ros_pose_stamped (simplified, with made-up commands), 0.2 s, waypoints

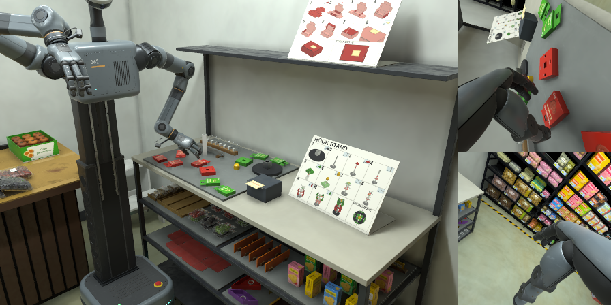R 525 -303 590, 0 0 -100, 100 0 0, 96, tips 17 -13 122, 29 106 123, 6 107 125, -18 107 121. L 132 407 82, -6 59 -80, -97 -22 -9, 64, tips 17 -6 124, 27 -88 125, 6 -86 124, -13 -40 67. Base. Camera 1685 -734 806, -69 63 -35, 67 74 -1
right_pose: {position: {x: 0.5252, y: -0.3029, z: 0.5901}, orientation: {x: -0.707, y: -0.707, z: 0.000, w: 0.000}}
right_gripper: {position: 0.0960}
right_thumb: {thumb_x: 0.0168, thumb_y: -0.0127, thumb_z: 0.1219}
right_index: {index_x: 0.0291, index_y: 0.1060, index_z: 0.1235}
right_middle: {middle_x: 0.0056, middle_y: 0.1070, middle_z: 0.1246}
right_ring: {ring_x: -0.0180, ring_y: 0.1068, ring_z: 0.1211}
left_pose: {position: {x: 0.1315, y: 0.4065, z: 0.0819}, orientation: {x: -0.751, y: 0.581, z: 0.217, w: 0.226}}
left_gripper: {position: 0.0639}
left_thumb: {thumb_x: 0.0170, thumb_y: -0.0065, thumb_z: 0.1237}
left_index: {index_x: 0.0273, index_y: -0.0877, index_z: 0.1250}
left_middle: {middle_x: 0.0056, middle_y: -0.0861, middle_z: 0.1245}
left_ring: {ring_x: -0.0131, ring_y: -0.0403, ring_z: 0.0666}
base: {forward: 0.0000, left: 0.0000, turn_left: 0.000}

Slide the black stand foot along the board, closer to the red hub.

right_pose: {position: {x: 0.5245, y: -0.3033, z: 0.5902}, orientation: {x: -0.707, y: -0.707, z: 0.000, w: 0.000}}
left_pose: {position: {x: 0.1751, y: 0.4379, z: 0.0912}, orientation: {x: -0.804, y: 0.526, z: 0.206, w: 0.186}}
left_gripper: {position: 0.0591}
left_thumb: {thumb_x: 0.0170, thumb_y: -0.0075, thumb_z: 0.1237}
left_index: {index_x: 0.0273, index_y: -0.0867, index_z: 0.1250}
left_middle: {middle_x: 0.0056, middle_y: -0.0849, middle_z: 0.1245}
left_ring: {ring_x: -0.0131, ring_y: -0.0403, ring_z: 0.0676}
